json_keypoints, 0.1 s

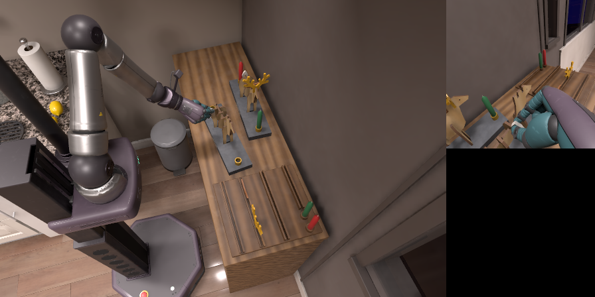R 446 293 230, 65 34 -68, 46 -89 -1, 0, tips 15 37 124, 17 53 126, 6 45 63, -10 42 56, -22 42 51. Base. Camera 364 -481 1142, 8 54 -84, 98 -21 -4
{"arm": {"points": [368.1, 251.8, 311.6, 440.9, 301.6, 229.7, 450.2, 283.9, 229.5], "thumb": [15.1, 37.1, 124.2], "index": [17.1, 53.3, 126.1], "middle": [6.5, 44.5, 62.8], "ring": [-10.0, 41.8, 56.2], "little": [-21.7, 41.7, 51.2]}, "base": [0.0, 0.0, 0.000]}

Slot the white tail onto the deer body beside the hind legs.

{"arm": {"points": [376.6, 316.9, 319.5, 457.4, 350.7, 236.9, 462.8, 331.5, 236.6], "thumb": [15.9, 45.0, 121.8], "index": [18.3, 43.7, 122.8], "middle": [6.5, 44.5, 62.7], "ring": [-10.4, 41.4, 56.7], "little": [-21.1, 40.8, 51.8]}, "base": [0.0, 0.2, 0.000]}
